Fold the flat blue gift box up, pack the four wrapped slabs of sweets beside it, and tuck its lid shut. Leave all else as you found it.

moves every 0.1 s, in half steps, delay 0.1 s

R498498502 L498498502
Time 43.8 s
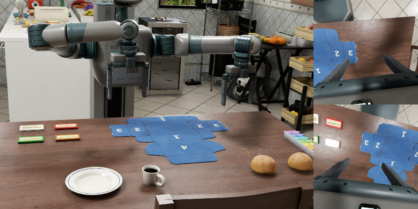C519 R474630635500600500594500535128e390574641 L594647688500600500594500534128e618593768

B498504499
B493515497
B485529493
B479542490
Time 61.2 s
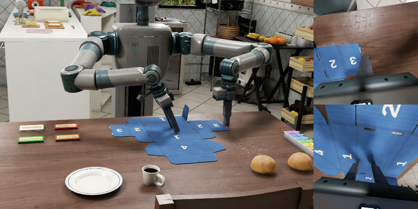C519 R526671661542590511474500597046e415622668 L585672685505600501596495526000e631601753

L485502495
L479500493
L479498493
L482492496
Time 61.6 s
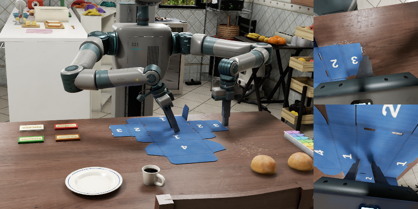C519 R526671661542590511474500597046e415622668 L583672685506600501596494526000e631601752

L484484497
L484476497
L482472496
L479468495
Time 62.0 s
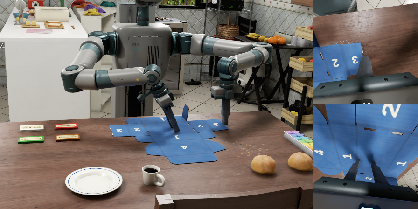C519 R526671661541590511474500597046e415622668 L583670685507600501596493527000e630600751

L475466494
L471462492e490476488
L463460490
L454462488498502508500
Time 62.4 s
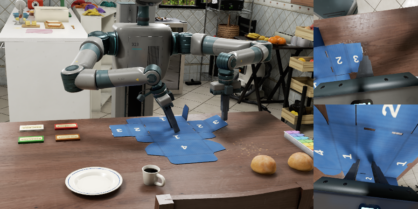C519 R526671661541590511474500597046e415622668 L581665684507600501596493527000e629597750

L444466486498502510500
L432478483497502512500
L425496479497502514500
L423516479
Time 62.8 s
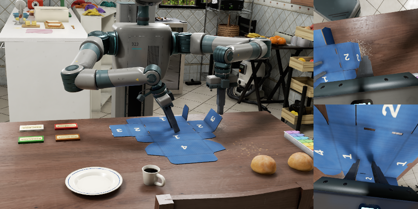C519 R526671661541590511474500597046e415622668 L574659682504600501596496526000e627593747

L438522482
L461538489
L482550496
L494534499
